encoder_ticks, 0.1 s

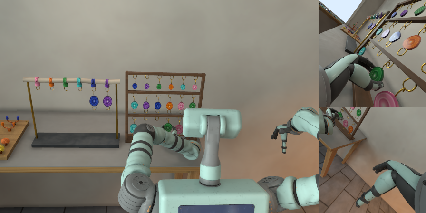R joints 80 147 -38 132 143 -68 43, 386 -359 1024, 0 0 -100, 100 0 0, 81, tips 13 -10 103, 18 89 104, 3 90 105. L joints 118 23 -110 80 81 -138 -93, 707 61 899, 100 -1 0, -1 -100 0, 39, tips 13 -13 104, 17 -65 105, 4 -64 105. Torso joints 96. Base. Camera -585 250 1707, 88 -9 -47, -8 -100 6
2963,3725,1620,3553,3679,1273,2534,81,13,-10,103,18,89,104,3,90,105,3393,2313,799,2962,2968,481,985,39,13,-13,104,17,-65,105,4,-64,105,96,0,0,2048

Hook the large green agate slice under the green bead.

2963,3725,1620,3553,3679,1273,2534,81,13,-10,103,18,89,104,3,90,105,3397,2318,799,2990,3003,440,1026,24,13,-26,103,17,-55,104,4,-58,104,96,0,0,2048
